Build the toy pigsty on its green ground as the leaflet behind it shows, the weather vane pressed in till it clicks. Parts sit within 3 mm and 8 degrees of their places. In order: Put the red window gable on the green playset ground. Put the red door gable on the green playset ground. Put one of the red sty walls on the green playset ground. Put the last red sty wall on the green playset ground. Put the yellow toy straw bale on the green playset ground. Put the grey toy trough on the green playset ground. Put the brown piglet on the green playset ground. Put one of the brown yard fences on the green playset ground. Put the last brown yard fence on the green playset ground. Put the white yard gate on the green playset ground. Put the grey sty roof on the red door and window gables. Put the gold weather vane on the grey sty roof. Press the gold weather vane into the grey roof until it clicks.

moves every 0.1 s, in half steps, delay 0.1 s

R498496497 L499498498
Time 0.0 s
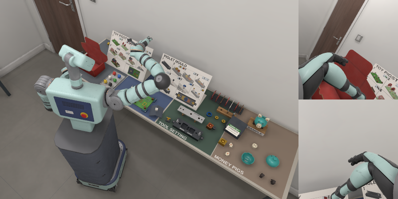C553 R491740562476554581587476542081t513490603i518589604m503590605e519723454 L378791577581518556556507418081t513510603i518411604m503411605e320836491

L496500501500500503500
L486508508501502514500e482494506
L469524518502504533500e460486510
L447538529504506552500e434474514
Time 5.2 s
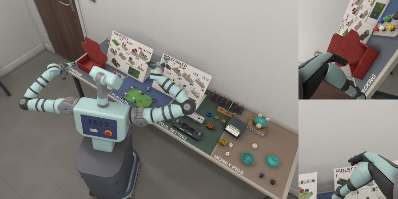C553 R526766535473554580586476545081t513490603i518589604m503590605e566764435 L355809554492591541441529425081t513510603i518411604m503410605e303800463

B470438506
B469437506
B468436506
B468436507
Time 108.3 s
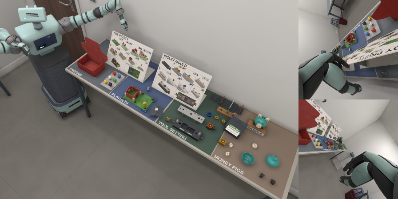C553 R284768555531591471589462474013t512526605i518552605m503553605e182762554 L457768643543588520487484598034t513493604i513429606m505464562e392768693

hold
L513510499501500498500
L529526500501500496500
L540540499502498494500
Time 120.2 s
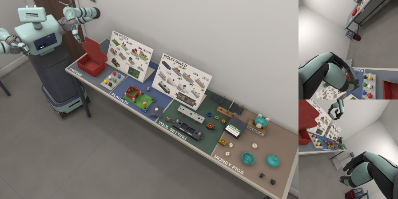C553 R284768555531591471589462475013t512526605i518552605m503553605e182762554 L372763591527596495477512597022t513485605i512438605m505462553e389756672

B507479515
B512468523
Lt500486497m500500499 B515458530
B518451535
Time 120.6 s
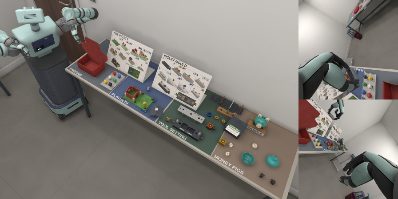C553 R285768545533591473590462480013t512526605i518552605m503553605e182761537 L370763586528596497470512595022t513485604i512438605m505462553e381756668

B520445540
L499496504 B522441542
B523440543
B523441543
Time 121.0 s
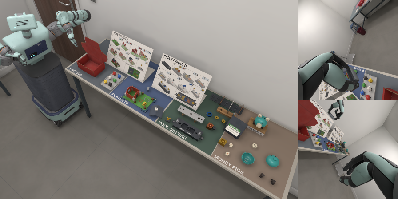C553 R286768525536591478592461492013t512526605i518552605m503553605e187762504 L365763577528596500459512590022t512485604i512437605m505462552e367756660

B521444541
B519449537
B516455532
B512464526
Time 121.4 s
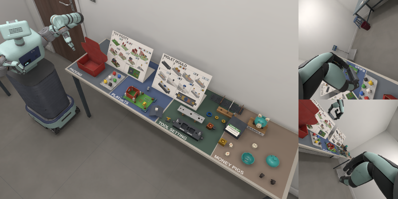C553 R291768507538591482592462502013t512526605i518552605m503553605e194762476 L363763568528596504448511585022t512485604i512437605m505462552e355756651

B509474518
B505485510
B503494505
B507494507
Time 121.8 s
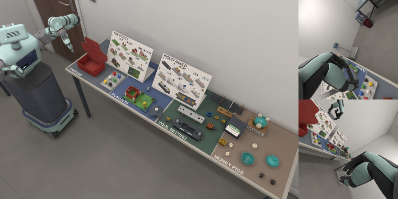C553 R293768501539591484592461506013t512526605i518552605m503553605e198762466 L363763565528596505445511583022t512485604i512437605m505462552e351756648

B515488513
B524480521
B532473528
B539467534
